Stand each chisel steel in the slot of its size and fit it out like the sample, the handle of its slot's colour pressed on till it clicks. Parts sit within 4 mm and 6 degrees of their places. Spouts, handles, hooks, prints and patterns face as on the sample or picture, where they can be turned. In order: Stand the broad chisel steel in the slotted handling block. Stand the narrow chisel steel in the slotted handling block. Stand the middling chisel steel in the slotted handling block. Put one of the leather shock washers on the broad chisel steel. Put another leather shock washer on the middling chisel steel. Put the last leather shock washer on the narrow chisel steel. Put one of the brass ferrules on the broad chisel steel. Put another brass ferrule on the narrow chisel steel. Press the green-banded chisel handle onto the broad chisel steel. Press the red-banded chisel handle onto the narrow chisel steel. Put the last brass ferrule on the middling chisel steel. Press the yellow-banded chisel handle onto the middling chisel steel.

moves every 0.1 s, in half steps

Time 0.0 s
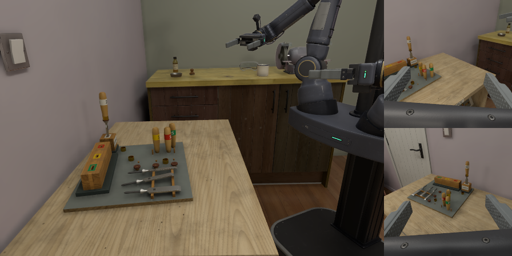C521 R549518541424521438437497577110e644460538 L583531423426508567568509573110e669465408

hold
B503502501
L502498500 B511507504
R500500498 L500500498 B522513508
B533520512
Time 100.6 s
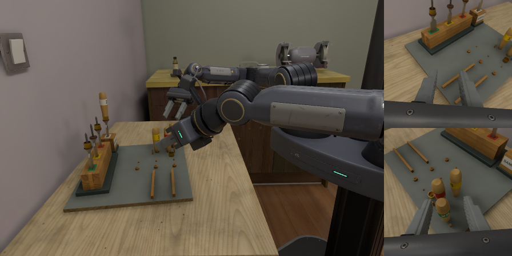C521 R479581486462562431412499548046e574555555 L481565392433555550559500580031e588531322

R520554506500486498500
R508528501500492500500
R504510500
hold
hold
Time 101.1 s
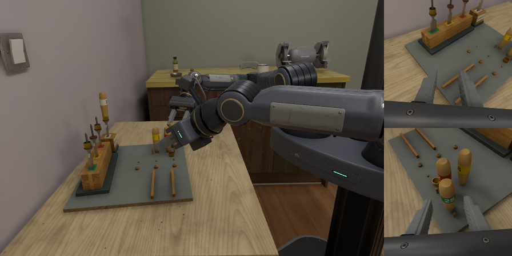C521 R482588486467562429409500542046e575560554 L481565392433555550559500580031e588531322

R499504490
R494510479
R490516473
R489520469
R489518471
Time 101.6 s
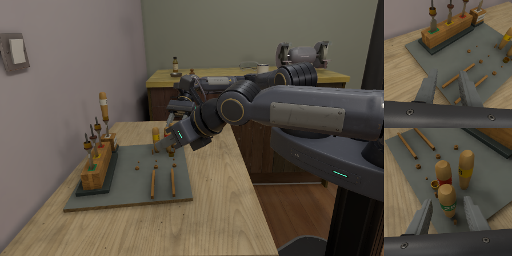C521 R479592482467562429409500542046e571562553 L481565392433555550559500580031e588531322

R492514475
R497508488
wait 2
R502496500500500500460
R502498500500500500460
R502498500500500500460
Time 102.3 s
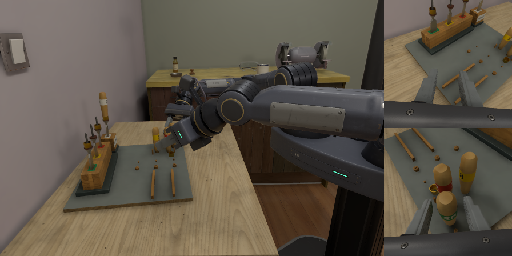C521 R478594478467562429409500542046e569563552 L481565392433555550559500580031e588531322

hold
R502498498500500500467
hold
hold
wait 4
R504480500500502500500e502496502
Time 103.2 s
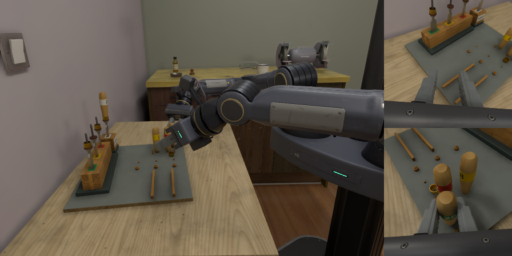C521 R478594478467562429409500542024e569563552 L481565392433555550559500580031e588531322

R506458501500506500500e504486504
R516434503500514500500e523462514
R528418504500524500500
R530408501500530500500
R523404490500530500500
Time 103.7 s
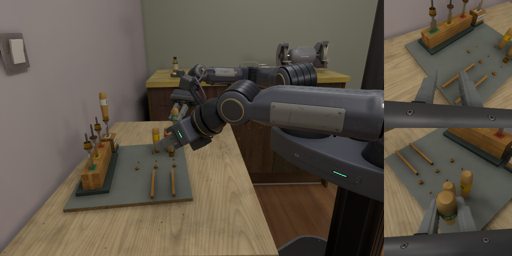C521 R482577479457562435417500556024e575550555 L481565392433555550559500580031e588531322

R497414464500530502500
R471434439500530502500
R450452425500532500500
R440466424498532500500e414386450
R439472420498532500500e405400435
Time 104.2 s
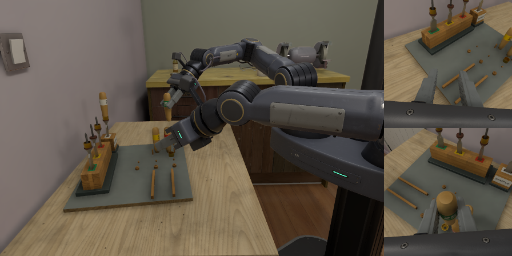C521 R474561464440563450436500577024e563520549 L481565392433555550559500580031e588531322

R439476422500532500500e402424427
R436478424500534502500e400452425
R436476424500534502500e397478421
R436476424500534502500
R436478424500532500500
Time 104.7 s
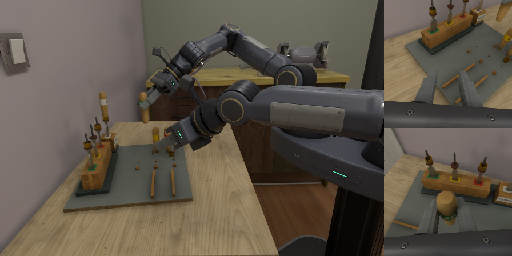C521 R456556443428562469461500592024e537508529 L481565392433555550559500580031e588531322

R436478424500532500500
R436480424500534500500e413514390
R434480426500534500500e422522385
R432484430500532500500e432524380
R427486439500532500500e444526379
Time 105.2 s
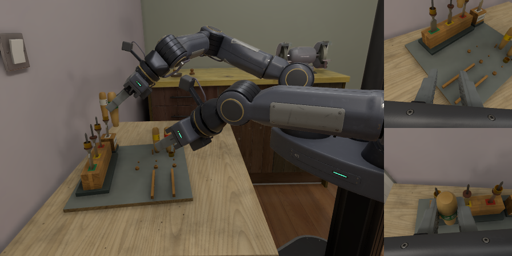C521 R438550424422562491489501599024e517511500 L481565392433555550559500580031e588531322

R424488447500530500500
R437494468502524500500
R455500486502516500500
R476502498500510500500
R494502501
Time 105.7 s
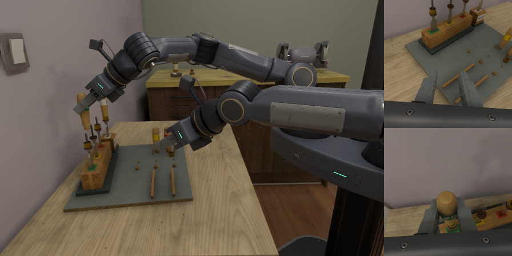C521 R423549416422562506508501600024e510515479 L481565391433555550559500580031e588531322

hold
hold
hold
R496510502
R490518503
R492524501
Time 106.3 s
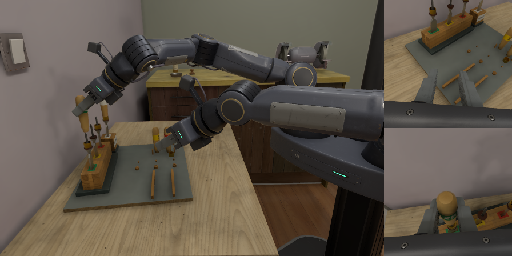C521 R422551416422562506509500600024e509517479 L481565391433555550559500580031e588531322

R500526500
R504534500
R504542500
R502540500502500498500
R502536500
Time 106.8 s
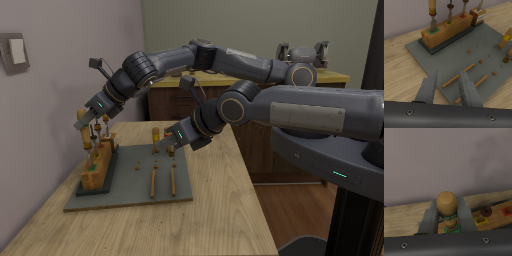C521 R421561416422562507509500600024e508521479 L481565392433555550559500580031e588531322

R500532502500500496500
R500540504499500492500
R498552504501500490500
R496560504501500490500
R495562506
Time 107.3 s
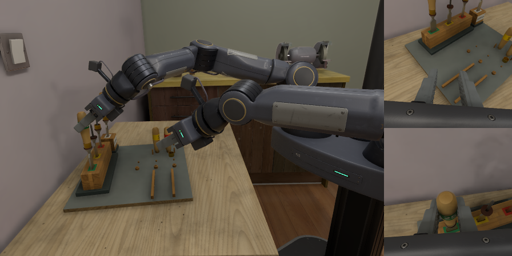C521 R421561416423563507508499600024e508522478 L482564391432554550559500580031e588531322

hold
hold
hold
R498542504501500494500
R500522502500500496500e498512502
R500502502500500498500
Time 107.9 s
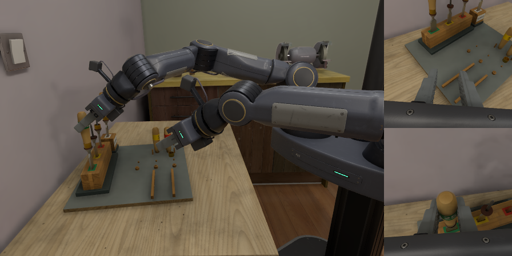C521 R421561416422563507508499600024e508522479 L481565391433555550559500580031e588532322

R504486500498500502500
R504482500
R504482500
R504490500500500502500
hold
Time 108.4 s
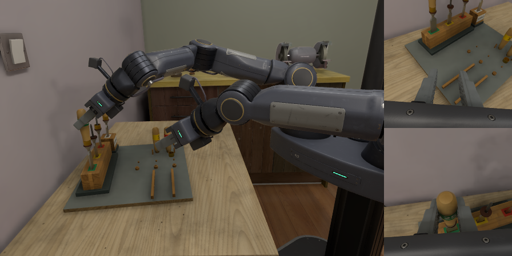C521 R422559416422562506508500600024e508521479 L481564392433555550559500580031e588531322

hold
R504504500500500502500
R506510501500500504520
R504510500
hold
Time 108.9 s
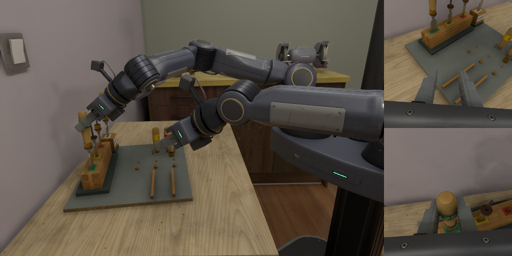C521 R422561416421561506508500600031e508521480 L481565392433555550559500580031e588531322

hold
hold
hold
R506498499
R524498498
R544496502500500498503
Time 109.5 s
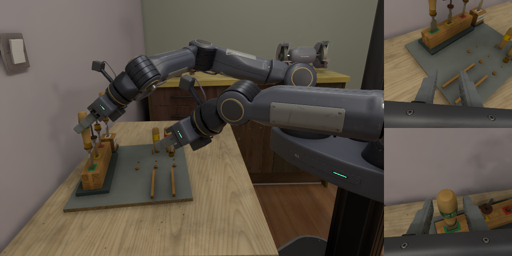C521 R424561416421561506508500600044e508521481 L481565391433555550559500580031e588531322

R569498520
R587504540
R587510562e523478576
R582514577e531480585
R577518585e539476586
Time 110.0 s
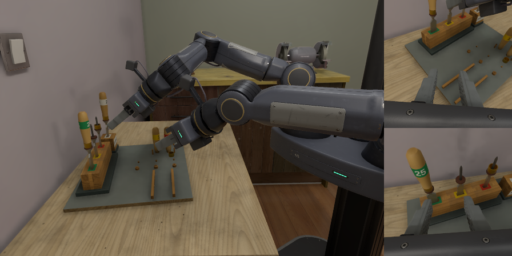C521 R444563428421562506508500600047e514514498 L481564392433555550559500580031e588531322

R575516583e543476580
R577516585e549476579
R577516585e557472577
R577516583e562474570
R575518583e566476566
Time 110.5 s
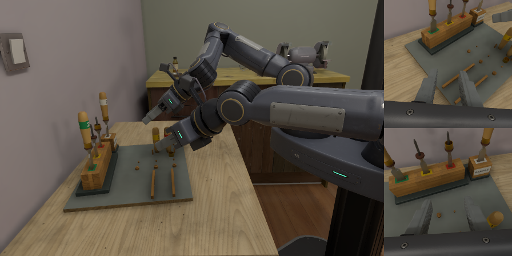C521 R463568450421562506508500600047e529507518 L481565392433555550559500580031e588531322

R573526583500500500500e567482562
R571536579e563492558
R562556568e544518552
R548572552e518544542
R529572531e496558528
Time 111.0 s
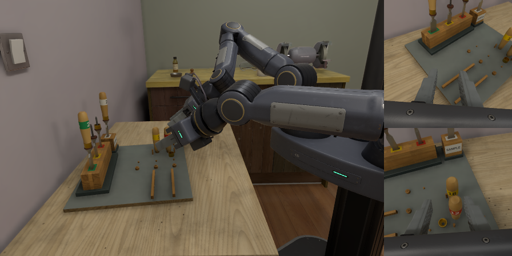C521 R480580469421562506508500600047e542508533 L481565392433555550559500580031e588531322

R513554511
R506530501
hold
R502500498
hold
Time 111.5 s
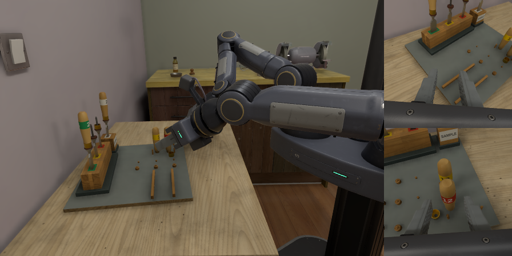C521 R481588470422562506508500600047e540516535 L481565392433555550559500580031e588531322

hold
R492504501
R482510502
R474516504
R472520502
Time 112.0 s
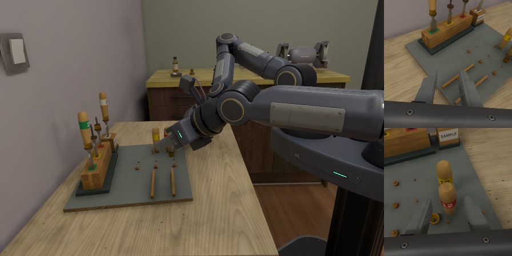C521 R478590470422562506508500600047e539518535 L481565392433555550559500580031e588531322

R472518504
R478514502
R488506501
hold
hold
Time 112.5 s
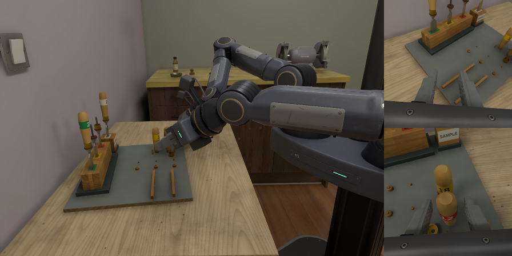C521 R472594471422562506508500600047e537521534 L481565392433555550559500580031e588531322

R504498498500498500460
R502500498500500500460
R502500500500500500460
hold
R502496500500500502466
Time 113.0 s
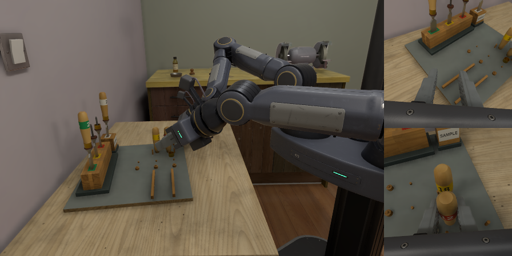C521 R472594471422562506507500600024e537521535 L481565392433555550559500580031e588531322

hold
hold
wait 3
R504480500502498500500
R510456501502496500500
R526430500500492500500
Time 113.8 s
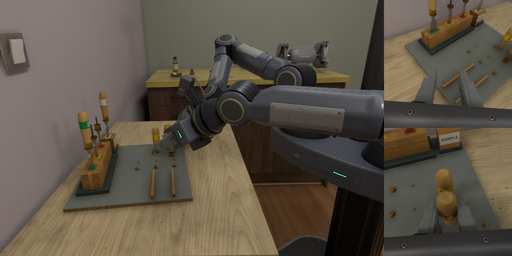C521 R473590471421561505506500600024e539517534 L481565392433555550559500580031e588531322

R536412503500488500500e570406504
R522402498500486500500
R495406488500486500500
R456418476500484500500
R424434471500484500500
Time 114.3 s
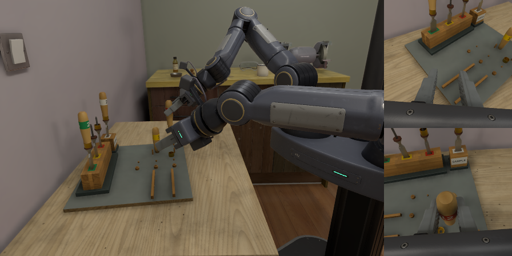C521 R473567469421562495494500600024e555493530 L481565392433555550559500580031e588531322

R406448468500484500500e470496475
R402456467500484502500
R400460467498484502500
R402460469500484502500
R400462469500484500500e437538480
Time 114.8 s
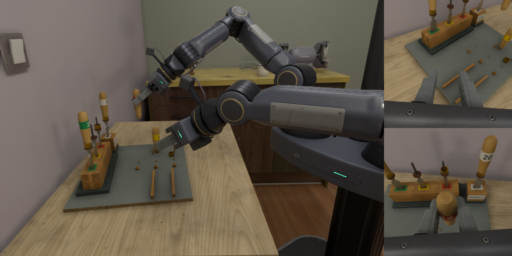C521 R447556460423562484479500598024e544494524 L481565392433555550559500580031e588531322

R402466469500484500500e433550480
R402472473500486500500e430558476
R406478476500486502500e430562470
R423486481500488502500e442556473
R447496487502492500500
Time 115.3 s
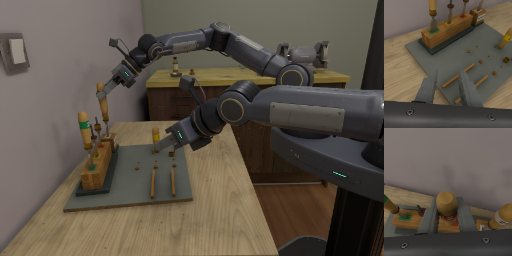C521 R422549453426561473466501594024e527508518 L481565392433555550559500580031e588531322

R474498494
R494500497
hold
hold
hold
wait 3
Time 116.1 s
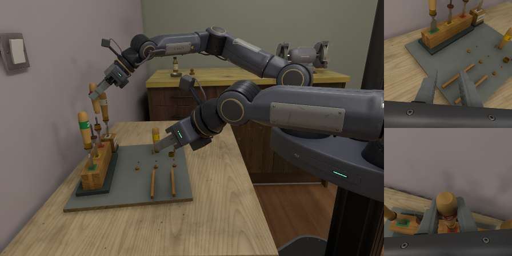C521 R418549453426562473465500594024e524511516 L481565392433555550559500580031e588531322

hold
R498508498
R492518497
R492524497
R498522498500500500500
R504532498
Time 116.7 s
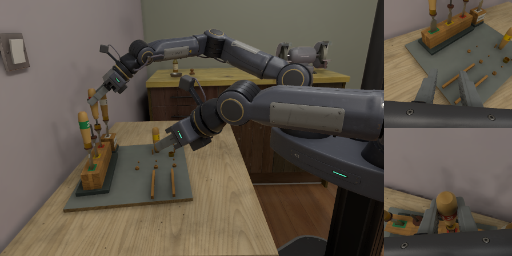C521 R416554452426562473465500594024e523513515 L481565392433555550559500580031e588531322

R504540500
R502542502
R502536502500500498500
R502532502502500496500
R500542504503500492500
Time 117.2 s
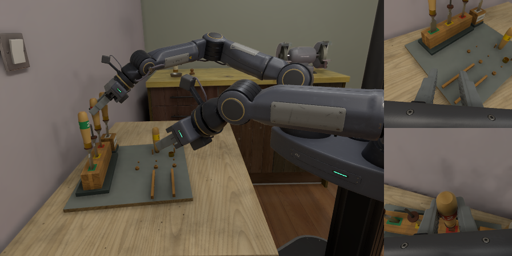C521 R416561452426561472465500594024e522516515 L481564392433555550559500580031e588531322

R499552506503500490500
R499562508503500488500
R497562508
hold
hold
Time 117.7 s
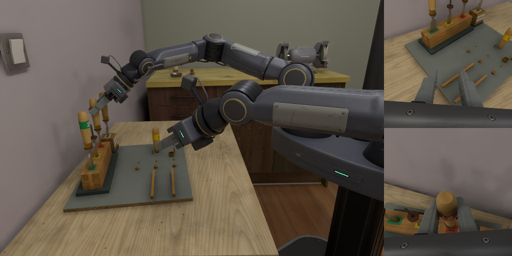C521 R416561452427562472464500593024e521517515 L482564391432554550559500580031e588531322

R499542506503502492500
R502524504503502494500
R502504502500502498500
R504486500500502502500
R506484501
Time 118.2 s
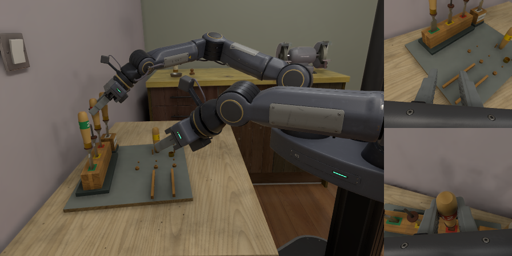C521 R416561452427562473465500594024e522516515 L481565391433555550559500580031e588532322

R506484499
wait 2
R502496500
hold
R504500498
R506508499500500502500
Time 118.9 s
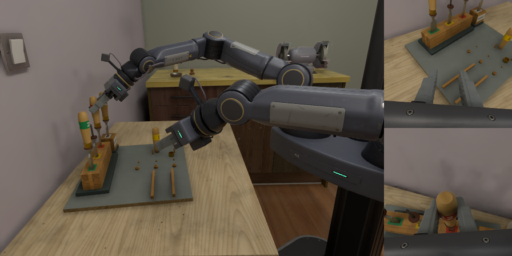C521 R416560452426562473465500594024e522515515 L481565392433555550559500580031e588531322

R506510499500498502520
hold
hold
hold
hold
hold
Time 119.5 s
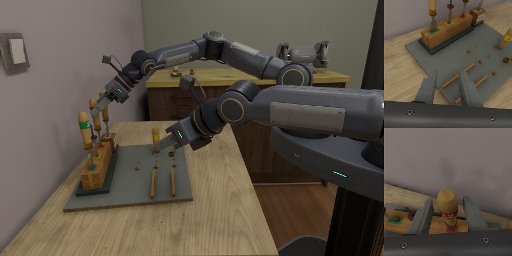C521 R417561452426561472464500593044e522515516 L481565392433555550559500580031e588531322

R512498503e503504506
R531498511500502500500e517490518
R557500519500506498485e532470525
R582506523500514498500e544450526
R598518523500522500500e548448522
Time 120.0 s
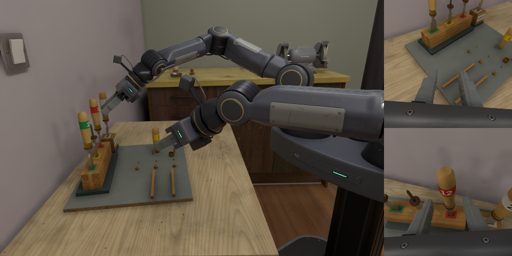C521 R427562456425562476469500595044e529509521 L481565392433555550559500580031e588531322

R605528517500526500500e540462520
R609538512500526500500e528482519
R607538511500526500500e519492516
R607536511500526500500e513498511
R607532511500526498500e506502505
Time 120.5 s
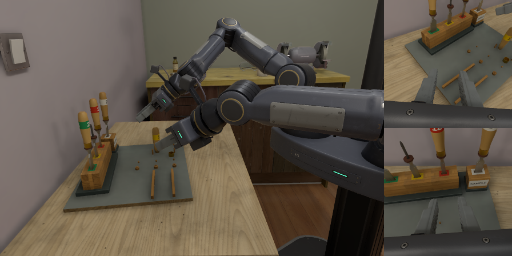C521 R455571460421562494492500600029e537503525 L481565392433555550559500580031e588531322

R606542509500526498500
R594556508500528500500
R572576504500528500500
R548594500500526500500
R532592499502522498500
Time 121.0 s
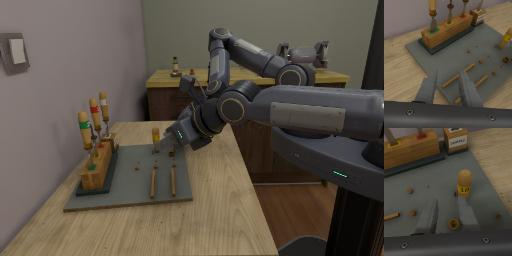C521 R476588461422562512516501599029e528515523 L481565392433555550559500580031e588531322

R520574500502518498500
R514546499500512500500e471556485
hold
R504502500
hold
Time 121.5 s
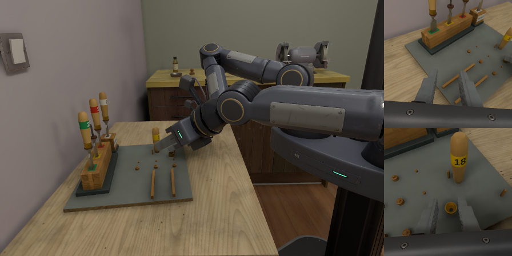C521 R479599461424562519525500597029e521527519 L481565392433555550559500580031e588531322

hold
hold
hold
R500498500
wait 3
R502482500500500500506
